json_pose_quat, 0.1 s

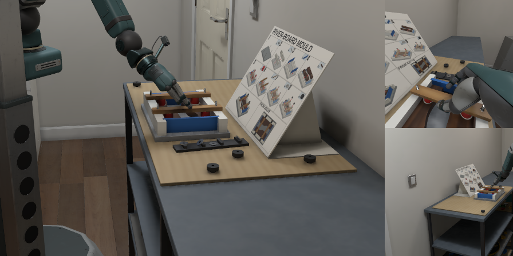R 39 -663 963, 46 -47 -76, -72 -69 -1, 20, tips 15 22 125, 15 72 125, 6 43 74. Base. Camera -1198 -1437 1405, 80 49 -34, 52 -85 2
{"arm": {"position": [0.039, -0.663, 0.963], "rotation": [0.133, 0.862, -0.368, 0.322], "gripper": 0.020, "thumb": [0.015, 0.022, 0.125], "index": [0.015, 0.072, 0.125], "middle": [0.006, 0.043, 0.074]}, "base": [0.000, 0.000, 0.000]}

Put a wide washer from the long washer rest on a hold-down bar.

{"arm": {"position": [0.039, -0.663, 0.984], "index": [0.015, 0.072, 0.126], "middle": [0.006, 0.044, 0.074]}}
